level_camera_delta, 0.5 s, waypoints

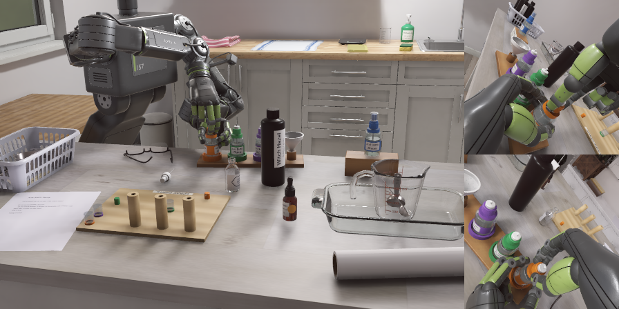R -67 412 1428, 1 100 0, 25 0 -97, 14, tips 16 32 124, 23 59 125, 7 62 126, -9 40 60, -21 40 54. L -68 448 1432, -16 25 -95, -99 0 17, 32, tips 15 -23 124, 23 -70 125, 6 -70 125, -10 -43 56, -22 -42 51. Base. Camera 512, -1 32 95, 100 3 0

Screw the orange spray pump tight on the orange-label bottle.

R500500498499617501486t501519493i498492497m499489496r500501497l500501498 L500500500500500500485t502477494i499512497m499511496r500500500l500500500 B500500500
